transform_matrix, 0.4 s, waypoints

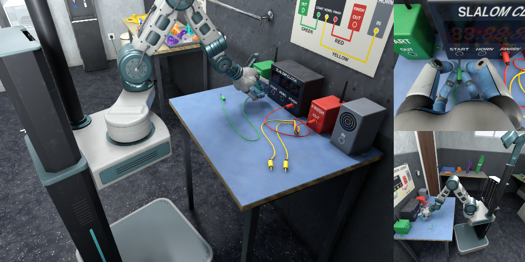R 657 -23 60, 74 -19 -64, -62 -57 -55, 16, tips 0 -17 158, 16 0 157, 0 18 158, -18 0 158. Base. Camera -185 -718 614, 47 66 -58, 80 -60 -4
matrix: 0.259 -0.617 0.743 0.657 -0.801 -0.567 -0.192 -0.023 0.540 -0.545 -0.641 0.060; gripper: 0.016; thumb: 0.000 -0.017 0.158; index: 0.016 0.000 0.157; middle: 0.000 0.018 0.158; ring: -0.018 0.000 0.158
base: 0.000 0.000 0.000

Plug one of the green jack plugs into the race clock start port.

matrix: 0.262 -0.618 0.742 0.660 -0.798 -0.570 -0.193 -0.023 0.542 -0.542 -0.642 0.059; gripper: 0.001; thumb: 0.000 -0.016 0.158; middle: 0.000 0.001 0.149; ring: -0.001 0.000 0.149
